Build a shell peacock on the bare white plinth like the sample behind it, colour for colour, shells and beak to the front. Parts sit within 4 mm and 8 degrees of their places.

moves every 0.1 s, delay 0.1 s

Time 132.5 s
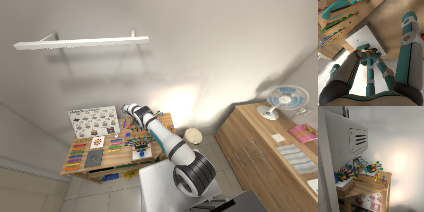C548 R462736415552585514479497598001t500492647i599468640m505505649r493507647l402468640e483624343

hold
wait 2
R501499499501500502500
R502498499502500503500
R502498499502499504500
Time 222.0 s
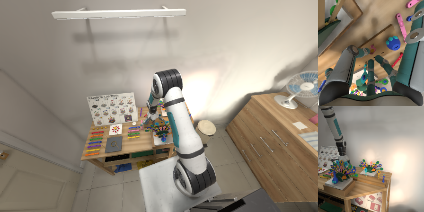C547 R489713395500600506484494599022t500481646i613464629m512515647r489516647l387463629e511566340

R499516500
R499514500
R500509499
hold
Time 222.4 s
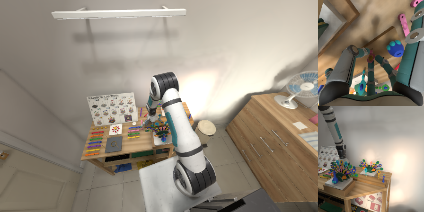C548 R488719395500600506485494599022t500481646i613464629m512515647r489516647l387463629e510570342

hold
R501498500t500502500m498498500r501498500
Rt500505500m496496500r503495500
hold
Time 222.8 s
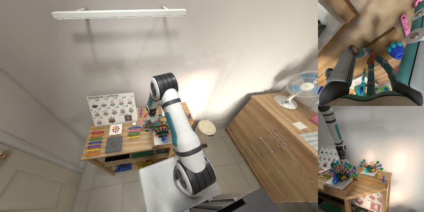C547 R488720395500600506484494599020t500482647i613464629m511515647r489515647l387463629e509570343

Rt500505500m496495500r504495500
Rt500505500m497495499r504495499
Rt500505500m497495499r504495499
Rt500505500m496495499r504495499
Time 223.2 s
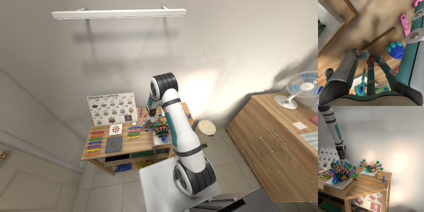C548 R488720395500600506484494599007t500489647i613464629m507509647r493509647l387463629e509570343

Rt500505500m496495501r504495501
Rt500500499m495495502r504496502
Rt500503498i499500501m497497497r503497497l501501501
Rt500505497i494502505m496496494r504496494l504501504
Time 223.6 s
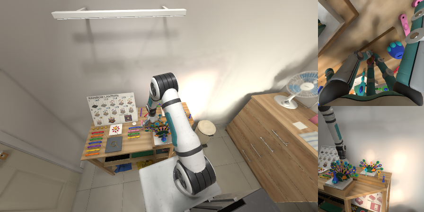C547 R488720395500600506484494599003t500491647i613464629m507507651r493507651l387463629e509570343

Rl506502505
Ri494502505l506502505
Rt500503498i494502505l506502505
Ri494502505l506502505
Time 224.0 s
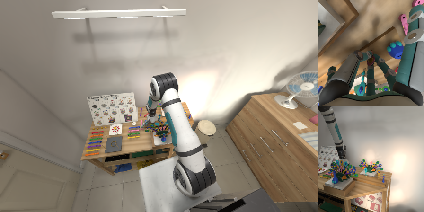C547 R488720395500600506484494599002t500492646i607466634m506507647r493507647l393465634e509570343

R501497500i494502504l506502504
R501489499l503501502
R502479499i497501502l502501501
R504468502i498500502l503501502
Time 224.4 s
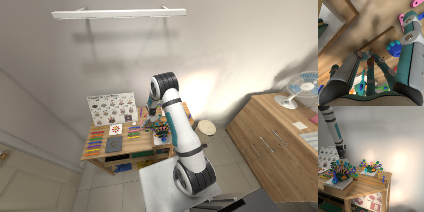C548 R488717395500600507484493599002t500492646i600468639m506507647r493507647l399467639e510569342

R507461507t500504498
R512458516t500503499i499500500m497498498r504498498l501500501
R518459523i503499497l499500499
R522462530499500499500i504499497
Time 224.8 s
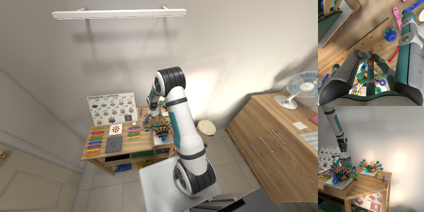C547 R491701400500600507484493599002t500492646i598468641m507507647r493507647l401468640e514560337

R524466534499500498500i502499498l498499498
R527472537500500497500
R529478539501500496500
R529484541500500496500i501500500
